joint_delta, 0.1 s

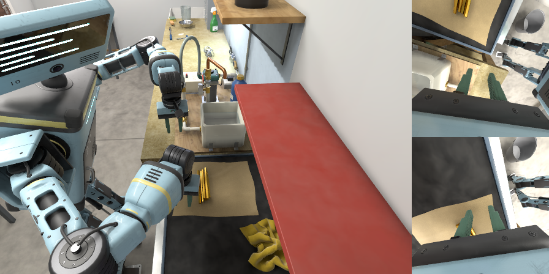R joints 116 62 -99 118 -86 88 -19, 412 -292 59, -1 0 -100, -97 25 1, 35. L joints 122 12 -92 96 105 -90 -6, 417 -8 141, -1 0 -100, -100 0 1, 36. Torso joints 475. Base. Camera 403 -738 746, 14 73 -67, 98 -19 0

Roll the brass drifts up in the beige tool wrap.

R496491502511498497495500 L470447491466471521482500 B500500500
